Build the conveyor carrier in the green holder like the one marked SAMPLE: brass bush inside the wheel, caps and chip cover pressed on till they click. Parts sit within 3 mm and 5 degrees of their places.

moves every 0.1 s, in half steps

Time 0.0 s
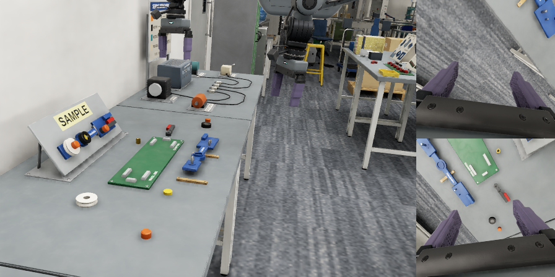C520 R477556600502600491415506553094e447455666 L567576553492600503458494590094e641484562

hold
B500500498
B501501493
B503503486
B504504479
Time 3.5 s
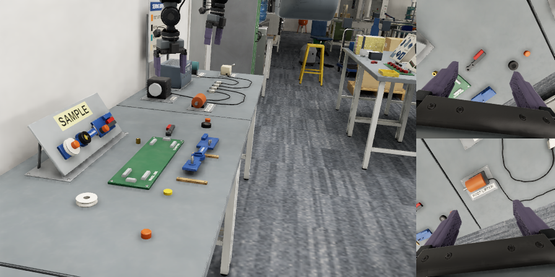C520 R510556727491600497546506589094e572455762 L470576633502600508587494549094e486484559

B504504478
B503503485
B502501491
hold
hold
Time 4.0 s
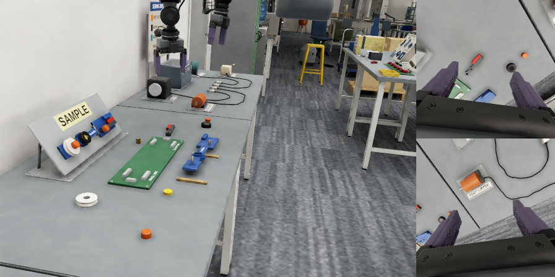C520 R513556729491600498549506587094e578455761 L470576637503600508589494546094e481484563

hold
L507504487498488500500
L515510472498472498500
L523516455496456497500
L529520442494442497500e501512449
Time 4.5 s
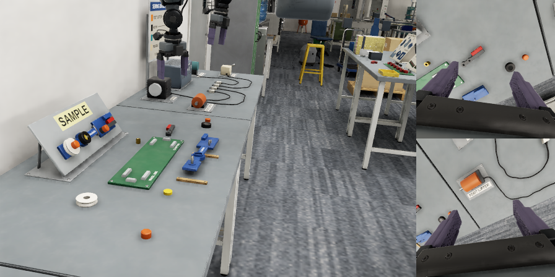C520 R513556729491600498549506587094e578455761 L473579629502600507574494567094e481486558

L532522437496436497500e501504449
L535522435496434497460e505508444
L535522433494434497460
L533522435494436497460
L532522437496436497500e509504451
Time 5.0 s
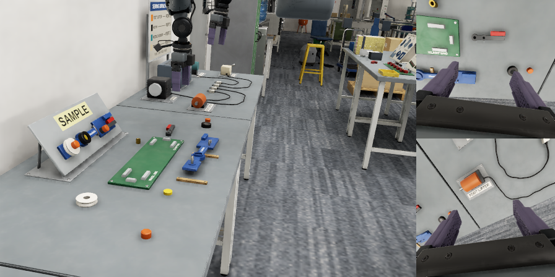C520 R513556729491600498549506587094e578455761 L482585613501600504525496597094e483490542

L535522435496434499500e509496451
L533522435496434499469
L535524435496434499500
L535522435496434499500
L535522435496434499500
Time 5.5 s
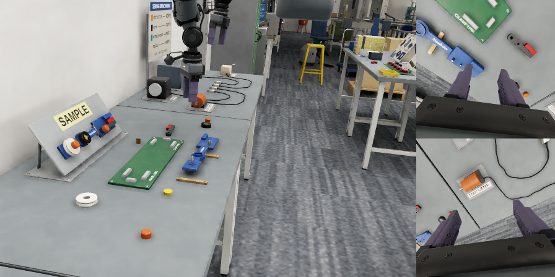C520 R513556729491600498549506587094e578455761 L493591593500600501456500590048e488493527

L533522435496434501500
L533522435496436501500e528512450
L535524435496436501500e530512449
L535522435495434503500e534516448
L535522435497434504500e539512446
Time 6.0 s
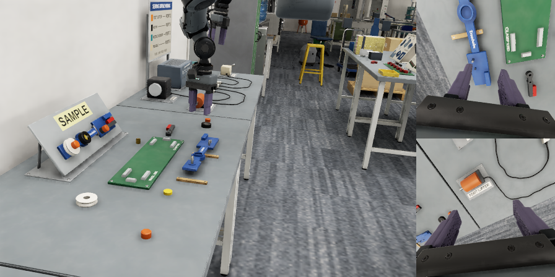C520 R513556729491600498549506587094e578455761 L502598575499600497411501546048e497498512

L532524439497440504500e538508450
L520528457498458502500
L510532478500476500500
L504520491500490500500
hold
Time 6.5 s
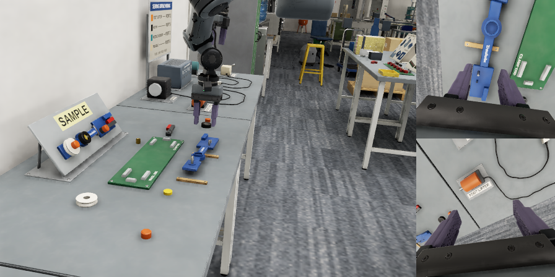C520 R513556729491600498549506587094e578455761 L507604566499600495402500519048e504501504

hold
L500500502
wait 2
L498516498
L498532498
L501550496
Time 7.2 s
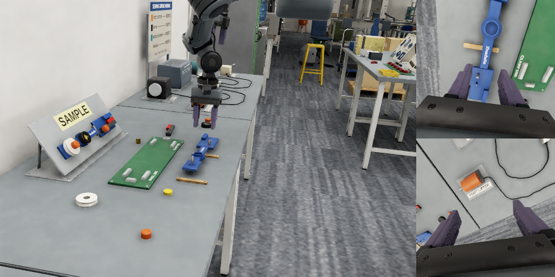C520 R513556729491600498549506587094e578455761 L506608566499600495402500519048e504503504

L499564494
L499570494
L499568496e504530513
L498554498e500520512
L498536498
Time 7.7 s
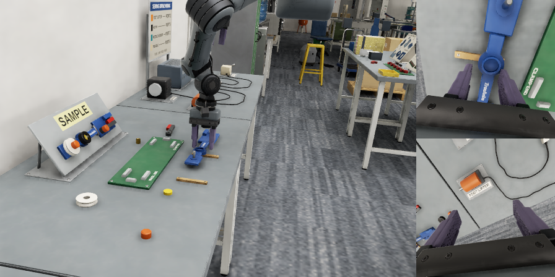C520 R513556729491600498549506587094e578455761 L506625565499600495402500519048e505511508

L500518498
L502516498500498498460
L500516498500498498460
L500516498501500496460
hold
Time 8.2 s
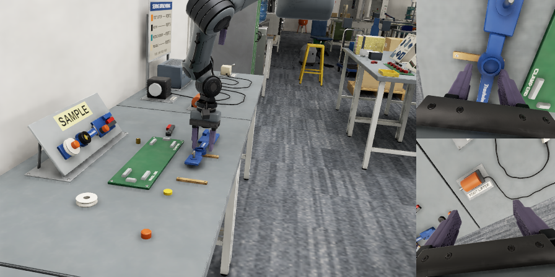C520 R513556729491600498549506587094e578455761 L506626565497600495402498519047e506511507

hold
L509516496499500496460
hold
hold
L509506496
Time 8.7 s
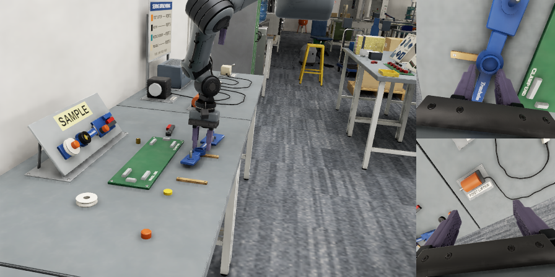C520 R513556729491600498549506587094e578455761 L505626565497600495402498519036e505511508

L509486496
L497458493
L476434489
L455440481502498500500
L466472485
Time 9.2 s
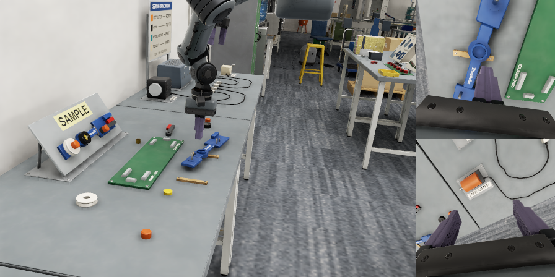C520 R513556729491600498549506587094e578455761 L501614563499600496402500519000e506504503

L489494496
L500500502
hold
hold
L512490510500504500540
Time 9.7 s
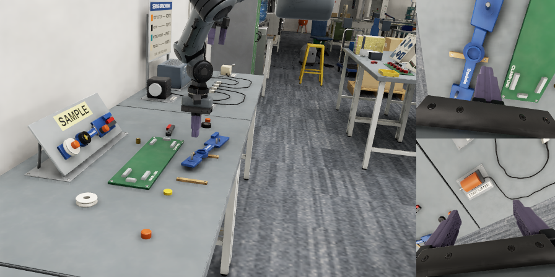C520 R513556729491600498549506587094e578455761 L499613562499600496402500518000e506503502

L526480523500510500540
L536472535500514500540
L545466541500516498540
L542470536500516498535
L530478526498512500500
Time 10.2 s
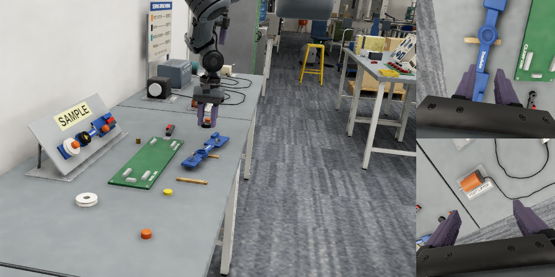C520 R513556729491600498549506587094e578455761 L509606571499600497405500531042e502504507

L516488513
hold
hold
hold
L500516500
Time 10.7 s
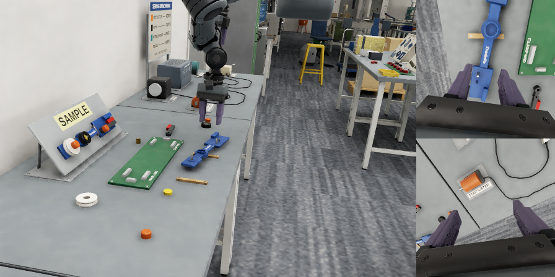C520 R513556729491600498549506587094e578455761 L511604573499600496406501533048e501504509

L500534498
L501552496
L498566498e507526507
L500572498e506528511
L498568498
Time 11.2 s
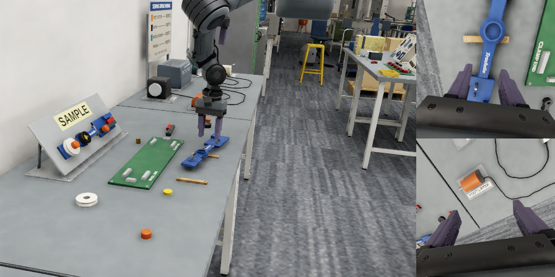C520 R513556729491600498549506587094e578455761 L511619572499600496406501533048e503511511

L498552498
L500536498
L500518500
hold
L500500500
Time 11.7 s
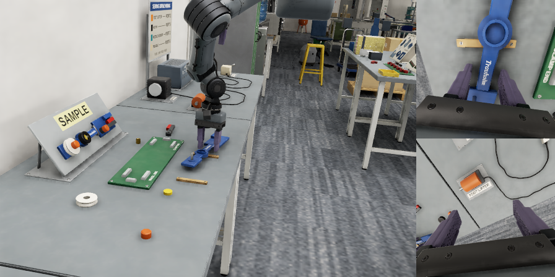C520 R513556729491600498549506587094e578455761 L511628572499600496406501533048e504515513

L500500500500500500460
L500500500500500500460
L500500500500500500460
hold
L500500500500500500463
hold
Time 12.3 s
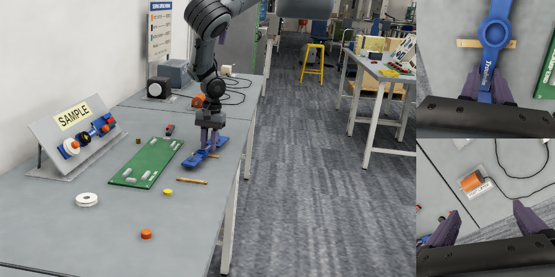C520 R513556729491600498549506587094e578455761 L511628572499600496406501533024e504515513

L500496500
L500480500
L496462499
L485442493
L472430487502498498500
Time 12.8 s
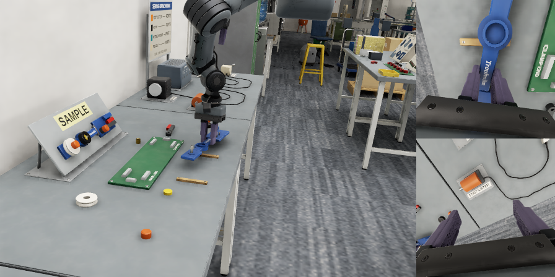C520 R513556729491600498549506587094e578455761 L510620571499600496406500533024e504511510

L448448472502494498500
L426476460500492500500e503460472
L417492456502492500500e504468478
L413496455502490500500
L413498453502490500500
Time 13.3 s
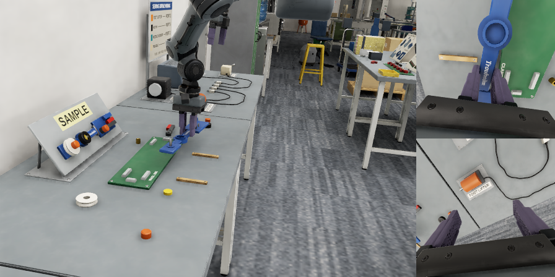C520 R513556729491600498549506587094e578455761 L493613562500600498404501527024e505501502

L413498455502490500500
L414500457502490500500
L418504458502492500500
L439520468502494500500
L463540481500496502500
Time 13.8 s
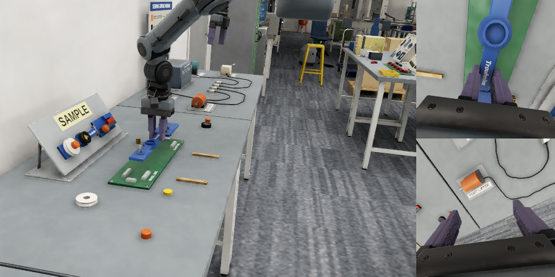C520 R513556729491600498549506587094e578455761 L469613550500600500402500518024e504500503

L485548493500498502500e490518520
L496542499
L498526500
L500514498
L502506498
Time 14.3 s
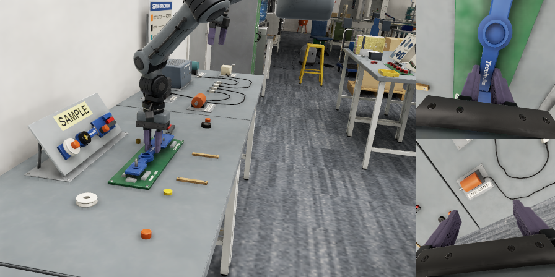C520 R513556729491600498549506587094e578455761 L466624548500600500402500517024e503504507

hold
hold
hold
hold
L498502498498500498500
L498504498
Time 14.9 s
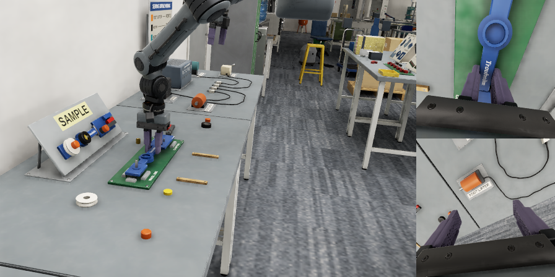C520 R513556729491600498549506587094e578455761 L466624548500600500401500517024e502505507

L500506500
L502508500
L500508500
L498508502
L500508500
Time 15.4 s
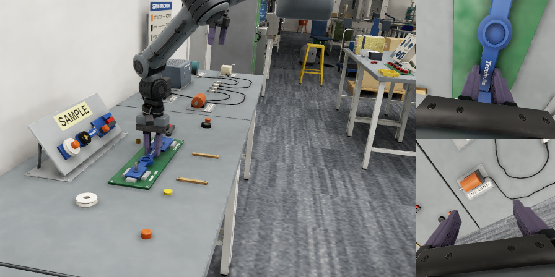C520 R513556729491600498549506587094e578455761 L466627548501600499401501517024e502506509

L500506500
L500502500
hold
hold
L500502500500500500514
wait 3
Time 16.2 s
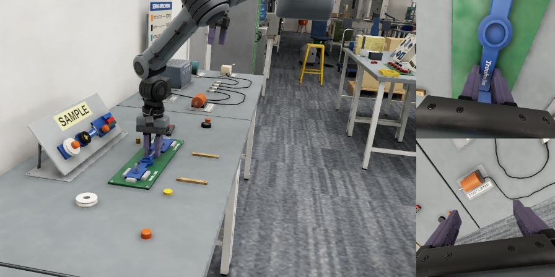C520 R513556729491600498549506587094e578455761 L466628548500600499401501517024e502507509

hold
hold
L500492500
L500478500
L500458500
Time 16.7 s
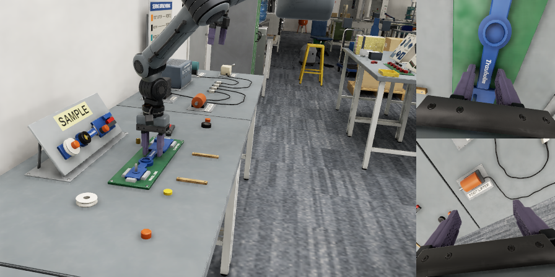C520 R513556729491600498549506587094e578455761 L466625548501600499401501517038e502505508

L500440498
L500438498
L500452500
L500472502
hold
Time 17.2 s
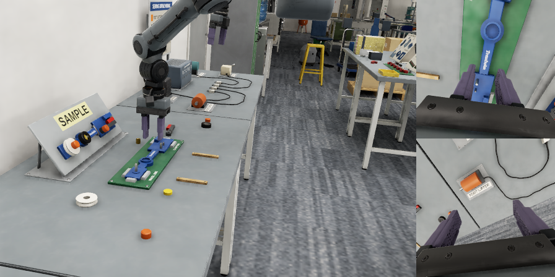C520 R513556729491600498549506587094e578455761 L466612548500600499401500517038e504499503

hold
hold
B500500495
B500500482
B500500464
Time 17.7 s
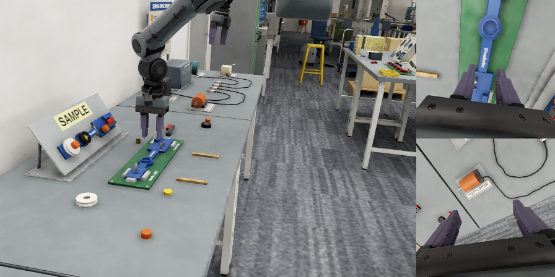C520 R516556730491600498551506586094e582455761 L464612550501600499402501519038e501499504

B500500450
B500500442
B500500442
B500500449
B500500462
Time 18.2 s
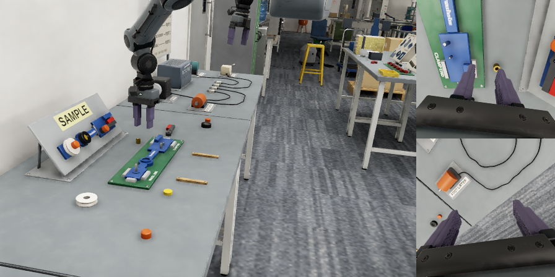C520 R541556742491600500568506573094e611455758 L454612577501600499408501539038e480499524

B500500480
hold
hold
hold
hold
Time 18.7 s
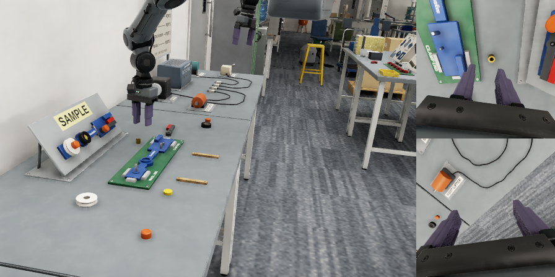C520 R545556743491600500570506571094e616455757 L452612581500600499409501542038e477499528

L502500502
L511500516500494500500
L523500537500488500505
L539500560500484500500
L550500579500478500500
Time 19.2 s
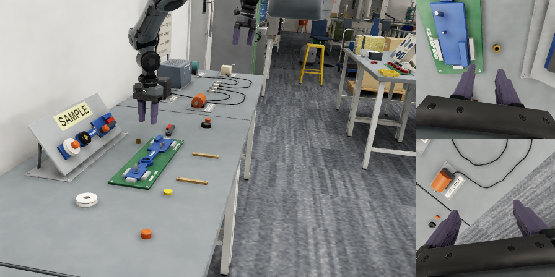C520 R545556743491600500570506571094e616455757 L456612587500600499407501537038e476501531

L555500586500476500500
L555502586500476500500e487520559
L552508581500476500500
L545516572502478500500
L530530544502486500500
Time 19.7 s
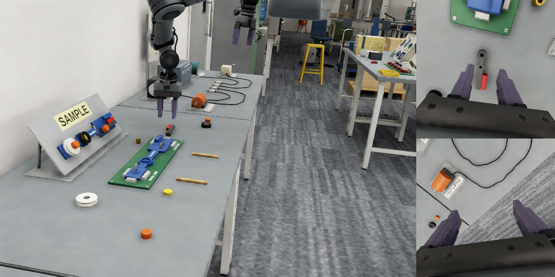C520 R545556744491600500570506571094e616455757 L472614612500600500401500512043e473508547

L513536517
L504524503
L500508500500500500500
hold
hold
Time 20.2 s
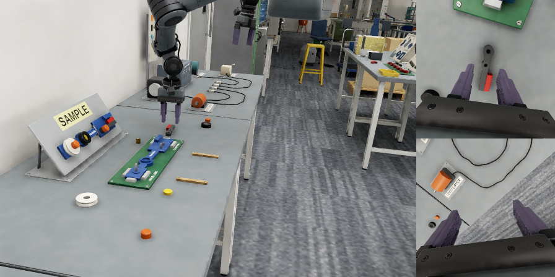C520 R545556743491600500570506571094e616455757 L473619614500600500401500510043e474512550

L500520500
L498540500500498500500
L500546500
L500540500
L500524498
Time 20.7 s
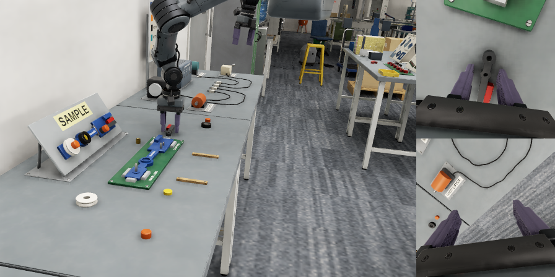C520 R545556743491600500570506571094e616455757 L473629614500600500400500509043e476517553

L500508500
hold
L500500500500500500460
L500500500500500500460
L500500500500500500460
hold
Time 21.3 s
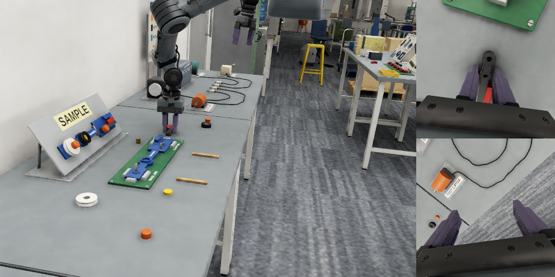C520 R545556743491600500570506571094e616455757 L473629614500600500400500509027e477517553

L500500500500500500473
hold
L500496500
L500480500
L500460498
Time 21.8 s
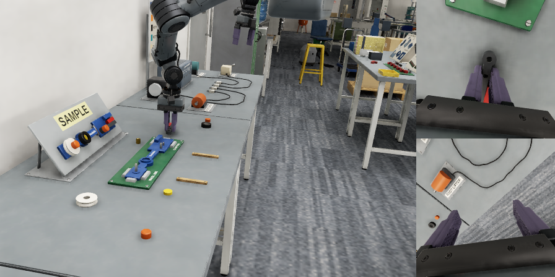C520 R545556744491600500570506571094e616455757 L473626614500600500400500509017e476516552

L498438491e486464479
L498426479e486454467
L498444449500502500500
L499470420500504500500
L500488404498506500500
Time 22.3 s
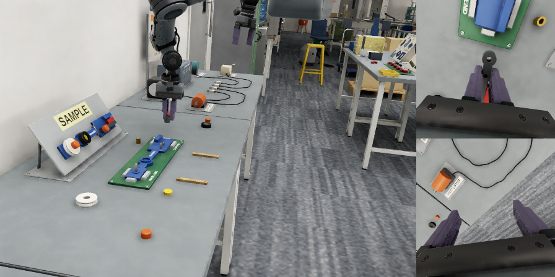C520 R545556744491600500570506571094e616455757 L473613603500600500401500511017e475506538

L498496402498506500500
L498502404500504498500
L500502404500504498500
L500502402500504500500e537470424
L497506410500504500500e535472435
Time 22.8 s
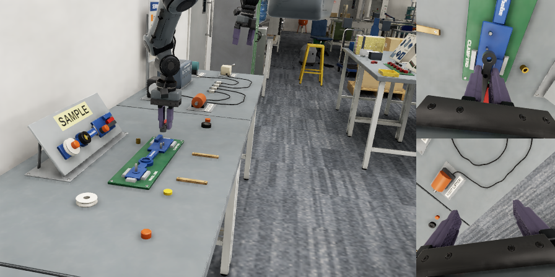C520 R545556743491600500570506571094e616455757 L473612573500600500401500516017e484500516

L497520442500504500500
L501534476
L501528496
L500514500
L498506498
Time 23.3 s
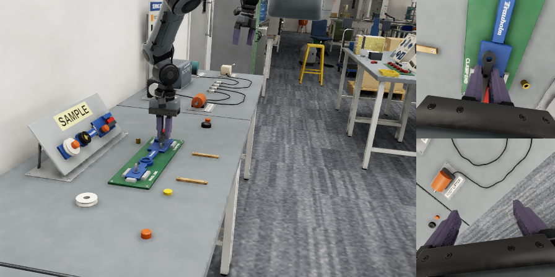C520 R545556743491600500570506571094e616455757 L473618568500600500401500517017e487500513

hold
L500500500
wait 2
L500502500
L500504502
L500506502
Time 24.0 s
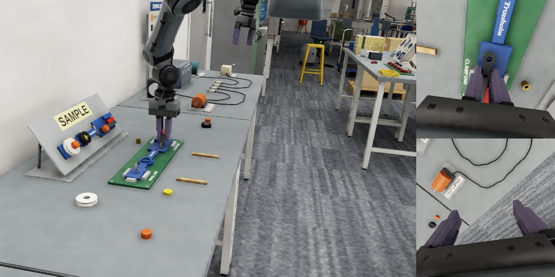C520 R545556743491600500570506571094e616455757 L472619568500600500401500517017e487501513

L500506500
L500506500
L500508500
L500510500
L500510500
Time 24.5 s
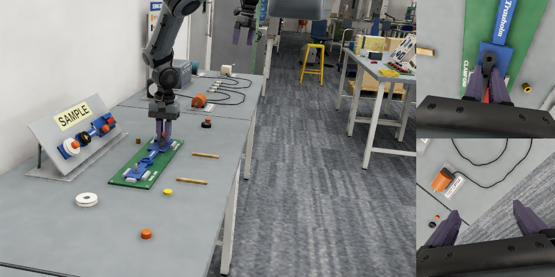C520 R545556743491600500570506571094e616455757 L472621568500600500401500517017e487502514

L500508500
L500508500
L500510500
L500510500
L500508500
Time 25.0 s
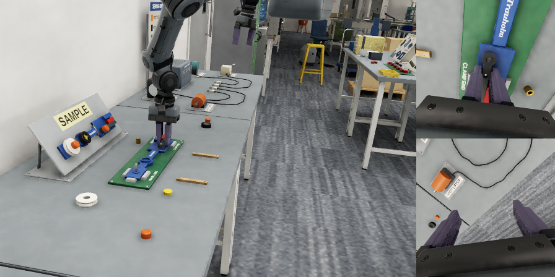C520 R545556743491600500570506571094e616455757 L472624568500600500401500517017e486503515

L500508500
hold
hold
L500500500
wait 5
L500500500500498500514
hold
hold
